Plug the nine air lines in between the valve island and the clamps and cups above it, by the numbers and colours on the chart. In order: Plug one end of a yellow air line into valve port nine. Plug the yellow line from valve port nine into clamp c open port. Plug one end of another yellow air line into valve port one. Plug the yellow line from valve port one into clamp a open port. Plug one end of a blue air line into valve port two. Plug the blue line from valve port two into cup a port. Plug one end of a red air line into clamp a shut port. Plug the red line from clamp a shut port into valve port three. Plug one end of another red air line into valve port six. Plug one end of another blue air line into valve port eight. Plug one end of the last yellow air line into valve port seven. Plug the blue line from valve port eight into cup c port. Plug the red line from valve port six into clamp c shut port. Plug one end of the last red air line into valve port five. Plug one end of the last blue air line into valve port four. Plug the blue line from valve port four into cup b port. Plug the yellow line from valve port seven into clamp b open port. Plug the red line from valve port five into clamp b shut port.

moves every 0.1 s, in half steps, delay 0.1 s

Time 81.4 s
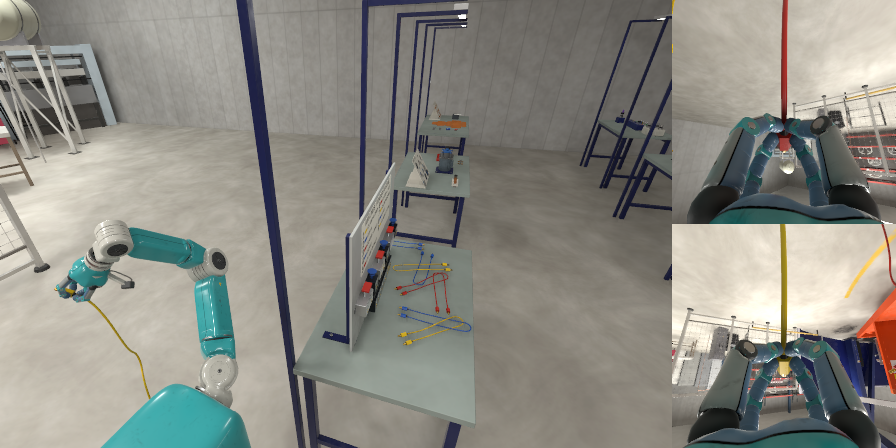C529 R336640409432573495454452425013t500491621i509500621m500517623r483500623e402651455 L296640323459573554475548416012t500509621i509500621m500483623r483500623e306652244

Ri473500478m500468477r532500477 B482500515
Ri474500479m500469478r531500478 B479500519
B476500523
B473500526
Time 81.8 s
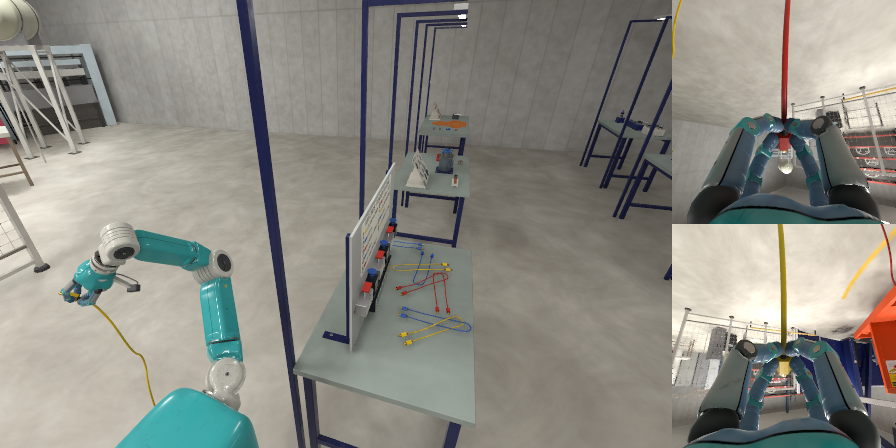C529 R343640405432573494455452425013t500491621i509500621m500517623r483500623e408651451 L305640317458573553477548416012t500509621i509500621m500483623r483500623e317652238

B470499530
R501498498 B466499534
B463500536
L506496496 B460500537
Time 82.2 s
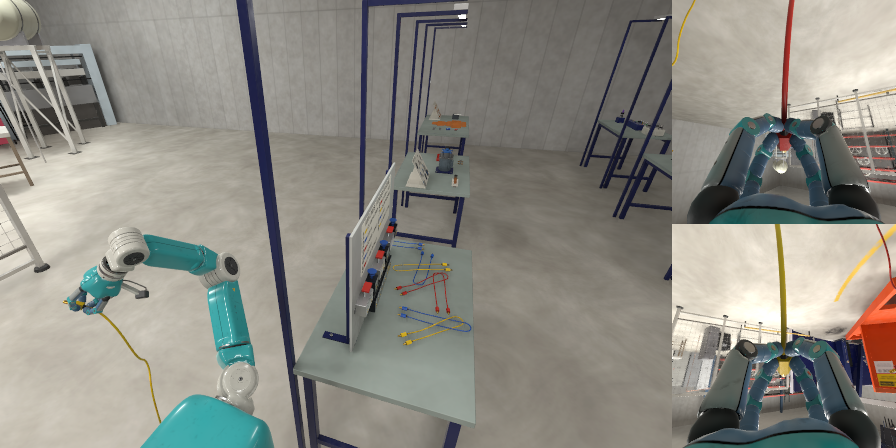C529 R350640398433573491459452423013t500491621i509500621m500517623r483500623e413651448 L316640309455573552480548415012t500509621i509500621m500483623r483500623e330652231

B457500541
B454500544
B452500546
B449500547
